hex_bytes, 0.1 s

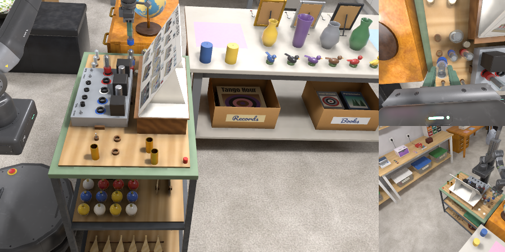R -216 892 1594, 0 100 0, 5 0 -100, 29. Base. Camera 1068, 5 68 73, 100 -7 0

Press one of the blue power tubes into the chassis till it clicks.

7BB91B7AD800800800DB4800800800
